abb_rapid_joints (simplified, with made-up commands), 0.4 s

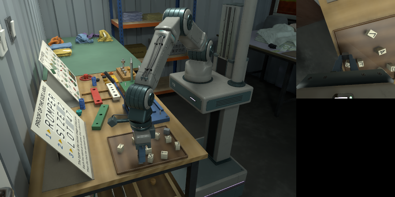R joints -38 56 3 69 -3 55 55, 555 414 42, 0 0 -100, -22 -98 0, 21. Torso joints 479. Base. Camera 760 981 569, -34 -82 -46, -92 39 -1
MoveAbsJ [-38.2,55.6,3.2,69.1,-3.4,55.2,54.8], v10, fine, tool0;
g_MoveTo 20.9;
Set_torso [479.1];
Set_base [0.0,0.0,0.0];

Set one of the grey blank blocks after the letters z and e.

MoveAbsJ [-38.2,42.0,-1.0,85.8,0.4,51.9,67.6], v300, fine, tool0;
g_MoveTo 0.0;
